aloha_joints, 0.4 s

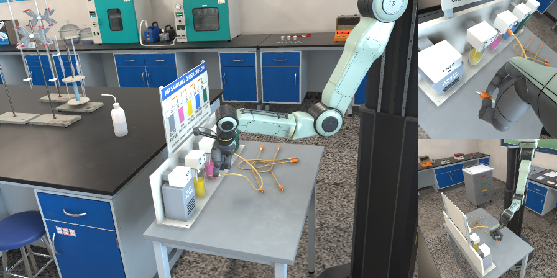R joints 35 21 85 -22 -101 102, 502 -378 183, 32 7 -94, -71 -64 -29, 0, tips 23 42 129, 24 69 131, 8 54 77, -13 51 68. Torso joints 832. Base. Camera 1372 593 895, -61 -69 -39, -72 69 -9
[0.616, 0.359, 1.477, -0.386, -1.760, 1.778, 0.00, 0.023, 0.042, 0.129, 0.024, 0.069, 0.131, 0.008, 0.054, 0.077, -0.013, 0.051, 0.068, 0.832, 0.000, 0.000, 0.000]

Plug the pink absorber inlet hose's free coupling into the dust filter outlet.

[0.599, 0.507, 1.191, -0.439, -1.722, 2.073, 0.00, 0.026, 0.064, 0.116, 0.029, 0.048, 0.116, 0.008, 0.054, 0.077, -0.013, 0.051, 0.068, 0.832, 0.000, 0.000, 0.000]
